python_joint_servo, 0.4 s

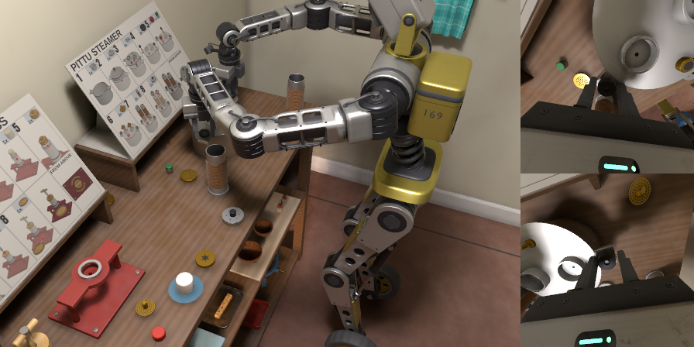R joints 90 6 -96 53 -86 85 48, 558 -39 120, 0 0 -100, -1 -100 0, 37. L joints 79 30 -76 74 -102 94 -14, 540 177 119, 0 -1 -100, -83 -56 0, 37. Torso joints 454. Base. Camera -80 1208 1051, 29 -68 -68, -92 -40 1
right.servo_j([1.564, 0.106, -1.680, 0.926, -1.509, 1.485, 0.831])
right.gripper.move(0.037)
left.servo_j([1.370, 0.528, -1.334, 1.288, -1.772, 1.645, -0.242])
left.gripper.move(0.037)
torso.move(0.454)
base.move(0.000, 0.000, 0.000)

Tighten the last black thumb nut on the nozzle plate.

right.servo_j([1.560, 0.108, -1.669, 0.935, -1.526, 1.489, -0.021])
left.servo_j([1.344, 0.522, -1.285, 1.283, -1.803, 1.671, 0.635])
